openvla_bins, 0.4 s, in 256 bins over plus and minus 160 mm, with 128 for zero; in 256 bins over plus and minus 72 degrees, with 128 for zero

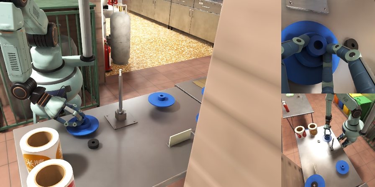R -259 116 961, 78 55 30, -1 48 -87, 21, tips 0 -45 146, 5 1 147, -6 2 146. Camera 659, 4 -86 -51

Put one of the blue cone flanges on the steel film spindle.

137 86 108 128 127 128 32 128 126 129 131 129 130 126 130 130
